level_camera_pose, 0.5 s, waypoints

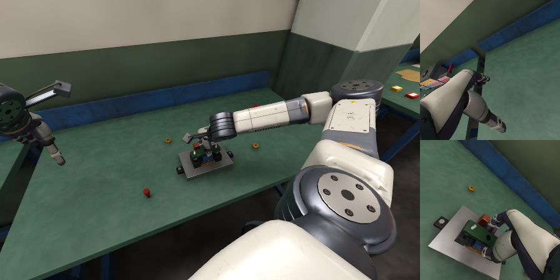R -17 499 476, 0 100 1, -38 -1 93, 35, tips 15 22 124, 23 72 125, 6 72 125, -10 41 59, -22 41 53. L -412 329 318, 0 100 0, 72 0 -69, 96, tips 15 12 123, 21 -106 124, 4 -106 125, -13 -107 122, -28 -104 102. Base. Head -46 43. Camera 582, 0 68 73, 100 0 0
R496625369500600501462499593035t500500500i500500500m500500500r500500500l500500500 L397582329500600500572500431096t500500500i500500500m500500500r500500500l500500500 B500500500 E500500

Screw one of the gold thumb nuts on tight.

R491614373500600501457499590038t500498501i500501500m500501501r500499507l500499505
